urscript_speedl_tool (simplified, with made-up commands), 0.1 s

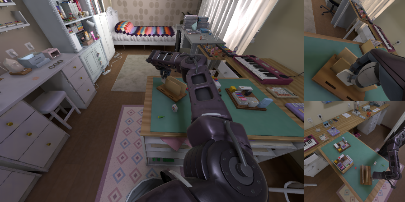R 87 411 633, 2 100 1, 77 -2 64, 1, tips 13 32 105, 20 46 106, 5 45 106, -8 36 47, -18 35 43. Base. Head -38 46. Camera 557, 0 72 69, 100 0 0

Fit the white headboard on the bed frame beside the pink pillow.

speedl(in_tool([0.000, 0.004, -0.099, 0.00, 0.00, 0.00]), a=5)
rq_move(255)
set_thumb([0.000, 0.000, 0.000])
set_index([0.000, 0.000, 0.000])
set_middle([0.000, 0.000, 0.000])
set_ring([0.000, 0.000, 0.000])
set_little([0.000, 0.000, 0.000])
set_base([0.000, 0.000, 0.00])
set_head([0.00, 0.00])
